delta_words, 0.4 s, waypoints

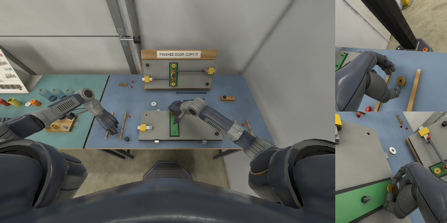R 44 651 349, 0 100 0, -69 0 72, 8, tips 18 31 106, 18 62 108, 6 45 62, -11 42 56, -22 42 51. L -334 646 247, 0 100 0, -70 0 71, 37, tips 15 -21 124, 24 -73 125, 7 -73 125, -10 -40 66, -21 -39 60. Base. Head 0 60. Camera 692, 0 87 50, 100 0 0

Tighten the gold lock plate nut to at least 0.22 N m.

R left 1 up 1 near 3 cw 44 tipright 1 close 8t503522487i505477486m500500500r500500500l500500500 L right 0 close 1t500500500i500500500m500500501r500500500l501500500 B500500500 E500499
